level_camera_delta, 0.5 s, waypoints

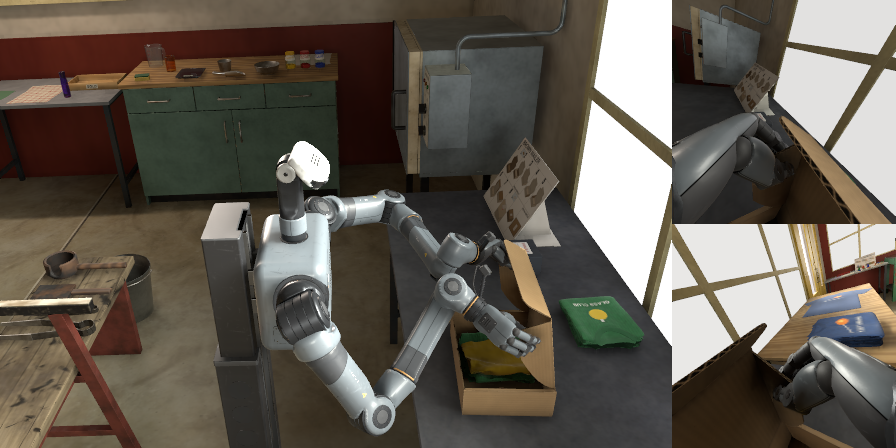R 426 974 1161, 83 55 10, 14 -3 -99, 0, tips 19 40 123, 24 56 124, 6 52 124, -13 51 120. L 462 959 1458, 78 61 -17, -23 2 -97, 0, tips 17 -40 123, 24 -55 125, 6 -54 124, -13 -53 121. Base. Camera 1210, -2 48 87, 100 4 0

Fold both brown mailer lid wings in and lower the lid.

R481515505498492485500t500517493i499488496m500492496r500499499 L478511494496492485500t503482493i499516493m500505498r500502499 B500500500
